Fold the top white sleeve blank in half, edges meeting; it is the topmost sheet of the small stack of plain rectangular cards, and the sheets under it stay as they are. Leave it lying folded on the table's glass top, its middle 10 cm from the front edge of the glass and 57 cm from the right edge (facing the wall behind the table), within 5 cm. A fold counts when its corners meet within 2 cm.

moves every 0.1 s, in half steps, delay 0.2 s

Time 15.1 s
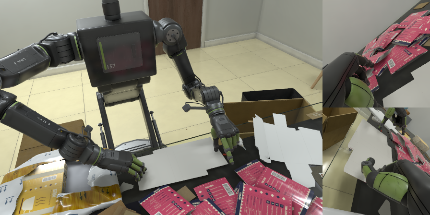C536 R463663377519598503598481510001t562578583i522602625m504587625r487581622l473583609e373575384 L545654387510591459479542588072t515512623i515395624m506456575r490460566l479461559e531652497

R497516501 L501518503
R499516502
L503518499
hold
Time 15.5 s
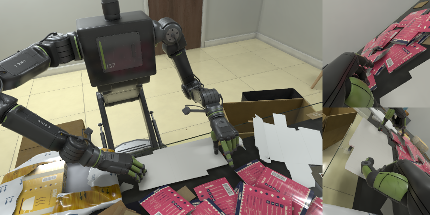C536 R463665377521598502597479510002t563578584i522602625m504588624r487581622l473583609e372577384 L545656386510590458479543588071t514511623i515395624m506456575r490460566l479461559e531653497

Lt501503499
Lt502503499
R499512502t499500499 L501516498
R499508502 L501510498t502503499
R497502501 L501504498t502503499
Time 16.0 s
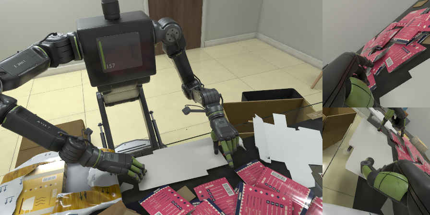C536 R463665377521598502597479510002t563578584i522602625m504588624r487581622l473583609e372578384 L545656386510591460479542588071t514511623i515395624m506456575r490460566l479461559e531653496

R486502500 L502502501
R473502502t500499500
R469502516501496503500
R471502534501494503500 L499502502
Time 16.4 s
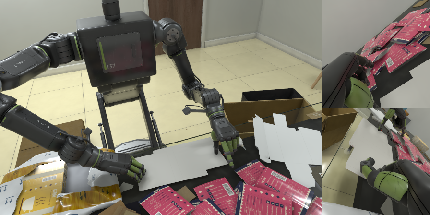C536 R462665377520598503597480510003t562578583i522602625m504590625r487581622l473583609e371577385 L545656386510591460479542589072t515513623i515395624m506456575r490460566l479461559e531653496

R475502543501492503500t500501500 L499496502
R475504543501492503500t501501501 L499486502
R473504540501492503500 L500472500t501500500
R472504530501494503500 L500466500t499499501
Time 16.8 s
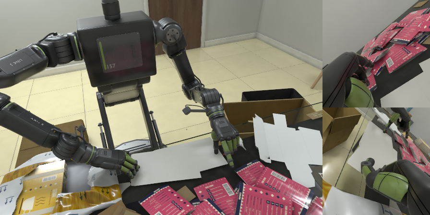C536 R456665382520598503597480514003t562578583i522602625m504589625r487581622l473583609e366576387 L545656386510591459479542588073t516513622i515395624m506456575r490460566l479461559e531653496

R482502517 L500476500
hold
R498504503
hold
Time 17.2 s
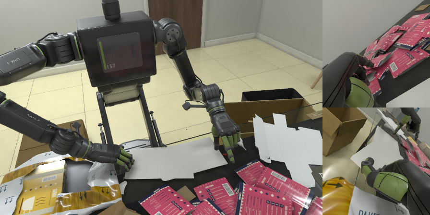C536 R451665388519598504596480517003t563578584i522602625m504589625r487581622l473583609e362575389 L545650386510591459479542588073t515513623i515395624m506456575r490460566l479461559e532652494

hold
hold
R490504508502498501500t502498500i500503499 L483496523492502497500t500486502i500517502
R485504512502496501500 L465492544482502495500
R488502511t502498500 L452490557475500494500t500487501i500514501
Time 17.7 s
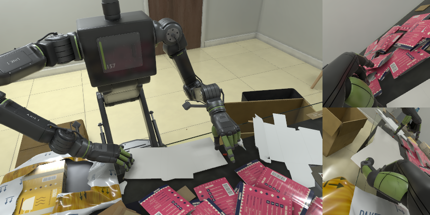C536 R451665388519598504596480518003t563578584i522602625m504589625r487581622l473583609e361575389 L545650386510590458479543588071t515512623i515395624m506456575r490460566l479461559e532652494

Rt501498500 L447490561474500493500i500510500
L447490566473500495500i500510499
L447490566471500494500t500497498i500510499e423474607
Re500502500 L446490567471500494500t500491499i500505500e426462607
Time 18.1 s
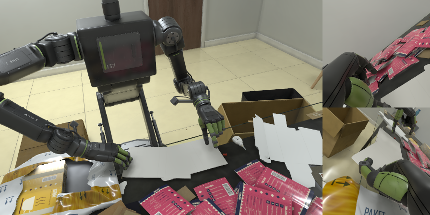C536 R449665390520598505596480519006t565576584i522603625m504589625r487581622l473583609e360575390 L534648398513580442482559578045t515496625i515416626m506456575r490460566l479461559e521653512

Rt498502499i500502499l501500500 L444490566471500494500t500489500i500504501e420452596
Rt497503499 L443494564471500494500t500489500i500502500
Rl502500500 L443500561471502494500t500497500i500505499m500500499r500499500
Ri500503499l502500500 L444512559471502494500t500498500i500501500
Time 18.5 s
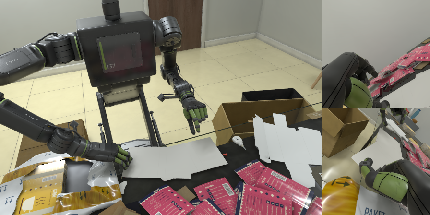C536 R449665390519598505596480519005t564576584i521603625m504589625r487581622l474584609e359576390 L522645413517565426485576563032t515487624i515424626m506456575r490460566l479461559e503645535

Ri500503499 L448522557471500494500i500501500
L448534552471500494500t500494500i500505500m500500499r500500499l500500499e455460523
L447544547471502494500t500498500i500502500m500500501r499500500l500500501e483478513
Rl499500500 L452546543471502494500t500499500i500498500m500500501r500500501l500500501e505496503
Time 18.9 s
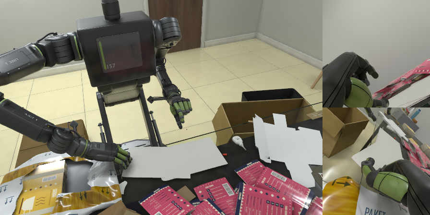C536 R449665390519598505596480519003t562578583i521602625m504589625r487581622l475584609e359576390 L510647426520546413490589545028t515484624i515426625m506456574r490460566l479461559e485631548

L455546538474500496500r500500501e521510497
L464546520483500497500e528524489
Rl499500500 L476544501491502499500e525530483
Rt500499500 L485536490e525528483
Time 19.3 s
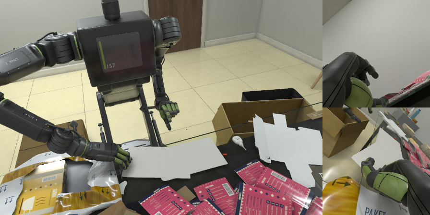C536 R449665390519598505596480519003t562578583i521602625m504589625r487581622l474583609e359576390 L498656435521527406494596526026t515482624i515425625m506456574r490460566l479461560e484629550

L490526489500500500500e526520485
Rl499500500 L496514491
L500504496
hold
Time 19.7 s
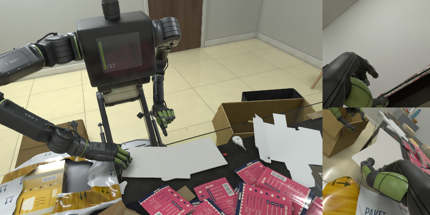C536 R449665390519598505596480519003t562578583i521602625m504589625r487581622l473583609e359576390 L495663433521524405495597523026t515482624i515425625m506456574r490460566l479461560e489634547

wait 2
Rt501499500
L504502498
Rt501499500
Rt501499500
Rt501498500
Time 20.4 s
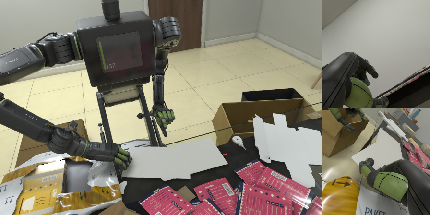C536 R449665390519598505596480519004t563576583i521602625m504589625r487581622l473583609e359576390 L495664433521524405495597524026t515482624i515425625m506456574r490460566l479461560e489635546

Rt501499500
Rt497502499
R500498500t496503499
R500486500t497503499
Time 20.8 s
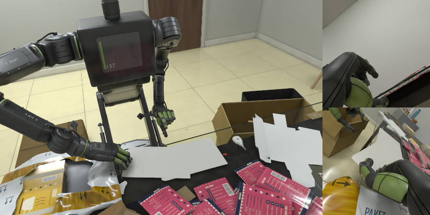C536 R449665390519598505596480519006t564575583i521603625m504589625r487581622l473583609e359576390 L495664433521524405495597524026t515482624i515425625m506456574r490460566l479461560e489635546

R502480504499508502500
R506488513499522502500
R508494514500528500500
R506496513500524500500
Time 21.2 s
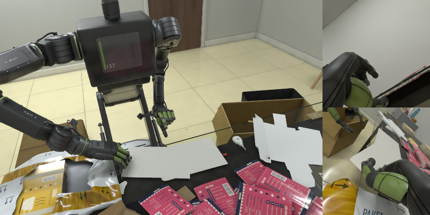C536 R449662390519598504597481517002t561578582i521603625m504587625r487581622l472583609e359573390 L495664433521524405495597524026t515482624i515425625m506456574r490460566l479461560e489635546

R506496509501520498500 L501500498
R505496508501518498500e493504503
R504498512502522501500e487518506
R504498517501530503500e487524506
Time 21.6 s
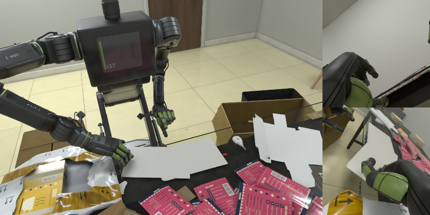C536 R450661393520598500598480498002t561578582i521603625m504587625r487581622l473583609e362568390 L495664433521524405495597524026t515482624i515425625m506456574r490460566l479461560e489635546

R504498512499522502500e488520504
R504498505500508500500e494508501
R503500499500502500500t500499500
hold
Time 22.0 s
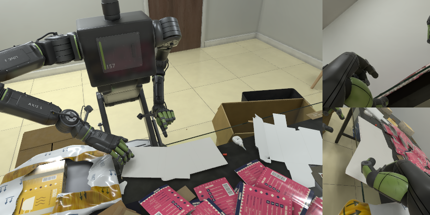C536 R451661396519598497596481481002t561578582i521603625m504587625r487581622l473583609e359572391 L495664433521524405495597524026t515482624i515425625m506456574r490460566l479461560e489635546

hold
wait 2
Rt501499500
R502500497
Rt501498500
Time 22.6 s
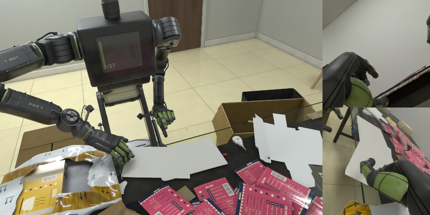C536 R451661396519598497596481480003t561577582i521603625m504587625r487581622l473583609e359572391 L495664433521524405495597524026t515482624i515425625m506456574r490460566l479461560e489635546

Rt500499500
Rt498502499
hold
Rt499502500i500502499
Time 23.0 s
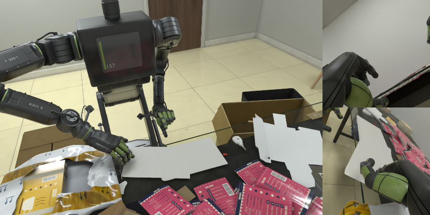C536 R451661395519598497596481480004t562576582i521603625m504587625r487581622l473583609e359572391 L495664433521524405495597524026t515482624i515425625m506456574r490460566l479461560e489635546

hold
hold
Ri501503499
Ri501503499
hold
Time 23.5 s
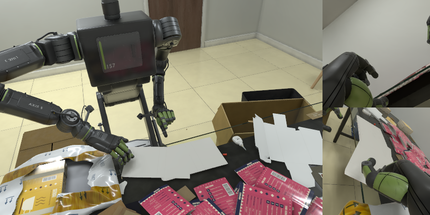C536 R451661395519598497596481480001t561578582i522601626m504587625r487581622l473583609e359572391 L495664433521524405495597524026t515482624i515425625m506456574r490460566l479461560e489635546

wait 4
Ri499503499m500506500r501505500
hold
Rm500506500r501505500
Rt500499500m500506500r500505500
Rm500506500r500505500
Rt501499500i500502499m500505500r500505500
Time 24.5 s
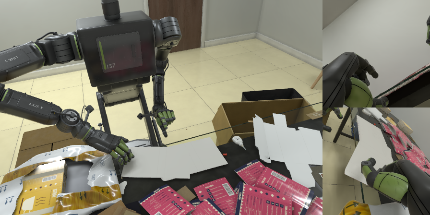C536 R451661395519598497596481480004t561578582i521602626m504593625r488586622l473583609e359572391 L495664433521524405495597524026t515482624i515425625m506456574r490460566l479461560e489635546

Rm500504500r500505500
Rr499506500
Ri500503499
Rt499501500i500503499l501500500
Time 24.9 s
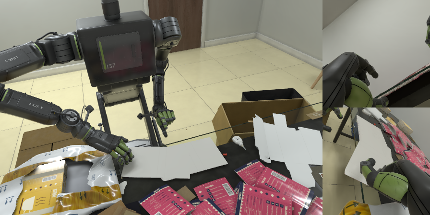C536 R451661395519598497596481480008t561577582i521600626m504600625r488592622l473583609e359572391 L495664433521524405495597524026t515482624i515425625m506456574r490460566l479461560e489635546

Rl503500500
Rt500501500
R500500500
R494504501503500499500l503501499
R489510502
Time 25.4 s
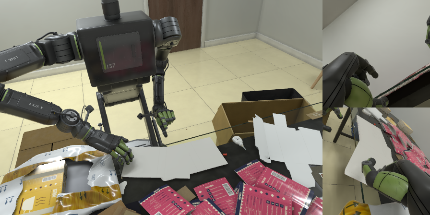C536 R451661395519598497596481480008t561578582i521600626m504601625r487596622l473584609e359572391 L495664433521524405495597524026t515482624i515425625m506456574r490460566l479461560e489635546

R489514502504500500500e482518510
R490514501l504499500
R493514500
R498510499
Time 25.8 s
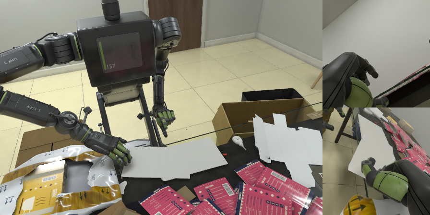C536 R448664396519598499596481479007t561578582i521600626m504601625r487596622l473585609e356575392 L495664433521524405495597524026t515482624i515425625m506456574r490460566l479461560e489635546

R500506496501496498500l503501500
R497504493502490501500
R496502488502482501500
R493502484500476500500t499500500l503502499
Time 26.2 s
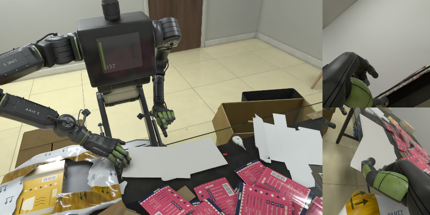C536 R447665396520598500596480482008t561578582i521601626m504602625r487596622l473584609e355577393 L495664433521524405495597524026t515482624i515425625m506456574r490460566l479461560e489635546

R493502481499470502500l503503499
R494502480501468503500l503502499
R497502479501470503500i500502499
R499502483501472503500l503501500
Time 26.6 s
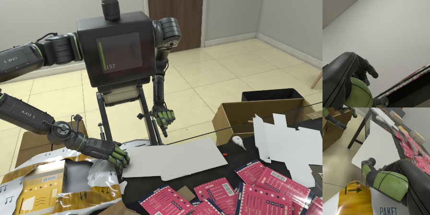C536 R446665393520598504598480501009t561578582i521601626m504602625r487596622l473587609e357573392 L495664433521524405495597524026t515482624i515425625m506456574r490460566l479461560e489635546

R501502487501478503500l503500500
R501502491501486503500l503501500
Rl503503499
hold
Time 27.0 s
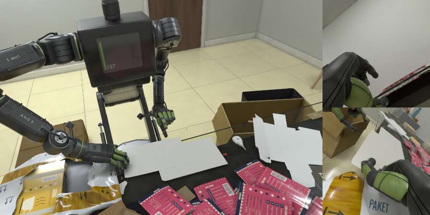C536 R445665390518598508596480519009t560578582i521600626m504602625r487596622l472587609e362570389 L495664433521524405495597524026t515482624i515425625m506456574r490460566l479461560e489635546

Rl502503499
Rl502503499
R503502499500498500500t501500500l502503499
R503504499500494500500l502503499e498508499
R501504498501492503500l502503499e501508498
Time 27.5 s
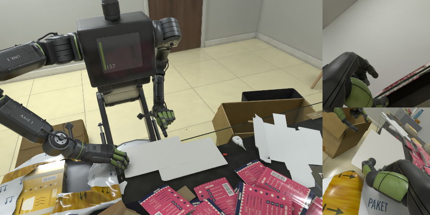C536 R445665389518598508596480521008t560578582i521600626m504602625r487596622l472592608e363570389 L495664433521524405495597524026t515482624i515425625m506456574r490460566l479461560e489635546

R501502498501490503500l502503499
R501502498499488502500t500500501
hold
Rl503499500
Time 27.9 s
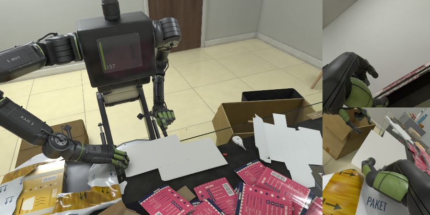C536 R445665389518598509594480527008t561578582i520600626m504602625r487596622l472595607e363571389 L495664433521524405495597524026t515482624i515425625m506456574r490460566l479461560e489635546

Rl503498501
Rl503498501
Rl503499500 L502500497t500494500i500504500
Rl502502499 L509502482492500497500e517518480
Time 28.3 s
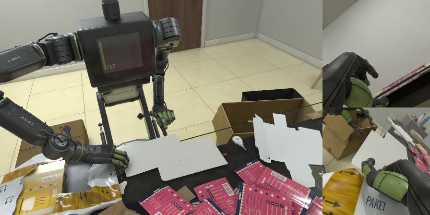C536 R445665389518598509594480529008t561578583i520600626m504602625r487596622l472595607e363571388 L495664433521524405495597524026t515482624i515425625m506456574r490460566l479461560e489635546

Rl502501500 L514506466486498496500i500504500e533534462
L516504460t500496500i500504500e535534463
Rl502500500 L515502462497500501500t500496500i500504500e531526473
Rl503499500 L512500470t500496500i500504500e524518480
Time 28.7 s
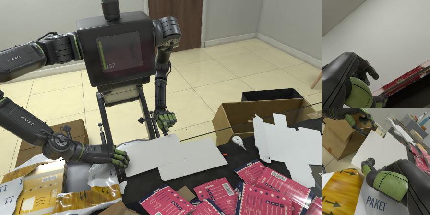C536 R445665389518598509594480529008t561578583i521600626m504602625r487596622l472595607e363571388 L497664428522518404496598517019t515476624i515429625m506456574r490460566l479461560e493639542

Rl503500500 L509500478t500496500i500504500e519512486
Lt500496500i500504500
Rt500500499 L502498497t500496500i500504500
Rl502501500 L501498498t500496500i500505500
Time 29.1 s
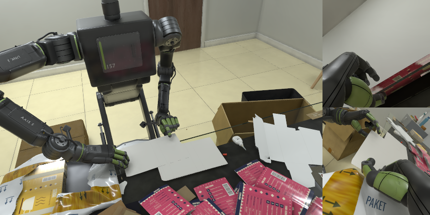C536 R445665389518598509593480529008t561578583i521600626m504602625r487596622l472594607e363571388 L499664422522517404496598517011t515471624i516434625m506456574r490460566l479461560e498644537

Lt500496500i500505500
Rl502501500 Lt499496500i500505500
Rt499500500l502503499 Lt499496500i500505500
Lt500495500i501505500
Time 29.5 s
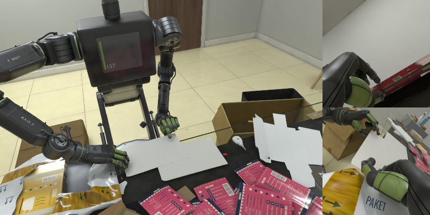C536 R445665389518598509594480529008t561578582i521600626m504602625r487596622l472594607e363571388 L499664422522517404496598517004t515466625i516439626m506456574r490460566l479461560e499644537

Rl502500500 Lt500495500i500505500
Rl502501500 Lt500495500i500505500
Lt500495500i501505500
Lt500494500i501506499
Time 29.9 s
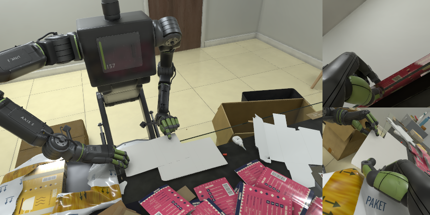C536 R445665389518598509593480529008t560578582i521600626m504602625r487596622l472595607e363571388 L499664422522517404496598517000t515462625i516444626m506456574r490460566l479461560e499644537

Rt501500500l502502499 Lt500493499i501507498
Rl502503499 Lt500494499i500504499
Rl502502499 L501496498502500494500t501492497i502509497m500500499r500500499l500500499
Rl502500500 L498486499504500474500t501488495i502513495m500500497r500500497l500500497e531496508
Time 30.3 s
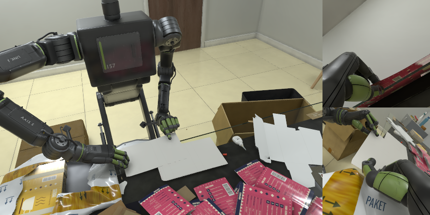C536 R445665389518598509594480529008t561578582i521600626m504602625r487596622l472596606e363571388 L499664422522517404496598517000t515460626i516446626m506456574r490460566l479461560e499644537

Rl503498501 L497476498508502458500t502486494i503516494l501500497e542492512
Rl502499500 L493470496508502450500t501486495m500500497r500500497e531490515
Rl502500500 L490472496508502450500m500500497r500500497l501499497
Rl503499500 L487472494509504451500m500500497r500500497
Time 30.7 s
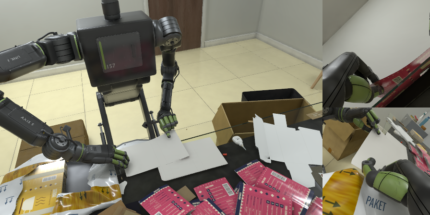C536 R445665389518598509594480529008t561578582i521600626m504602625r487596622l472595607e363571388 L498660422525516404518596521000t515459625i517447626m506456572r490460564l479461557e504643538

Rl503498501 L485472493510506450500m500500497r500500497l500500498
Rl503499500 L483476494509506451500m500500497r500500497l500500498
Rl503499500 L479478492509506451500m500500497l500500498
Re500506500 L476478490509506451500m500500497r500499497l500499498
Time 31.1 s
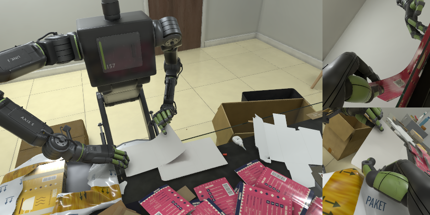C536 R445665389518598509594480529008t561578582i521600626m504602625r487596622l472594607e363571388 L495654421527512405554580526000t515459625i518447626m506456568r490460560l479460555e508640542

L474480488512506451500m500500497l500499498
R501504498l503499500 L472482487512508451500m500499498
R503504495e497508501 L472484485513510454500m500499498r499499499l500499499
R505504492e501510498 L472488480514510452500
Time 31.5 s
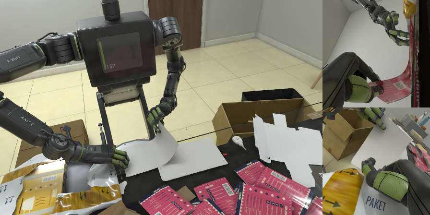C536 R445665389518598509594480529008t561578582i521600626m504602625r487596622l472593607e363572389 L489650419528509404580552528000t514459625i518447626m506456564r490459557l478459552e513639543

R504502490l503499500e504506498 L472490477514510452500r499498499
R506504487501502503500e504506498 L472494473515510453500
R504504486e500508500 L472496473517510454500
R505502484l503499500e504504498 L472496473517510454500
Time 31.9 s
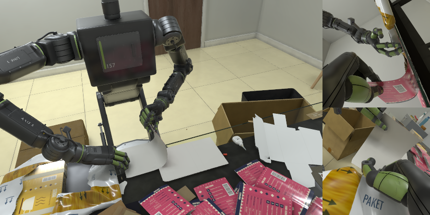C536 R446665388518598510593480529008t561578582i521601626m504602625r487596622l472592608e362573389 L483648415524509403595516525000t513459625i518447626m506455562r490458556l478458551e523640538

R505502484499502502500e507504497 L473502471517510454500
R506504483e506506499 L472506470517510454500
R505504484 L473508471520510453500
R505502484501502503500t499500500 L475508472522510455500e490530392
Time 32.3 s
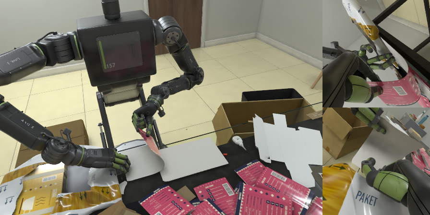C536 R447665384518598509594480528008t561578582i521601626m504602625r487596622l472591608e362575389 L477647409522512403596479519000t513459625i518448626m506455562r490457556l478458551e535646519

R505502484 L476510475522510455500
R505502484 L476514475522510455500
R504502486499502502500 L479514477522508455500
R505502489 L480518480522506455500
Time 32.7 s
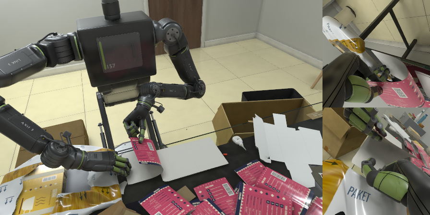C536 R448665381518598509594480528009t560578582i521601626m504602625r487596622l472591608e363576388 L471650403520519404583444506000t512459625i518448626m506455562r490457556l478458551e534652496

R504502490 L480520483522506455500
R503502492501502503500 L482520487523506456500e454494419
Rt501500500 L485520490523504456500
R501502498 L487524494524502454500
